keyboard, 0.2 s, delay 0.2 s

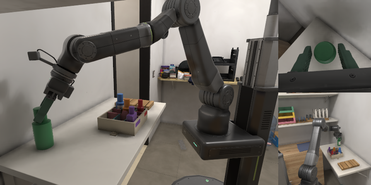R -289 179 443, -49 84 -24, -43 0 90, 52. Camera 284, 0 25 97, 100 0 0

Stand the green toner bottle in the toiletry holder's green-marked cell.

> x37
